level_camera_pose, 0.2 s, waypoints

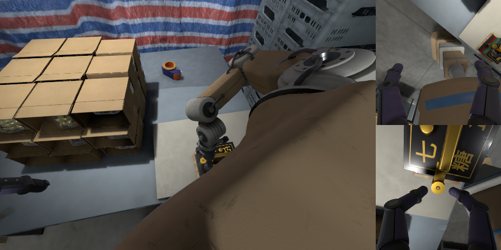R 68 617 238, -1 100 1, 35 1 -94, 38, tips 0 -27 146, 0 27 147. L -264 226 -7, 0 100 0, 67 0 74, 126, tips 0 75 146, 0 -74 147. Base. Head -48 56. Camera 774, 0 83 56, 100 0 0
R517654310499600501535501406038t500500500i500500500 L434557248500600500567500574126t500500500i500500500 B500500500 E500500

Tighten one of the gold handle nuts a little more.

R517657310499600500572501430029t500503500i500495499 E504499
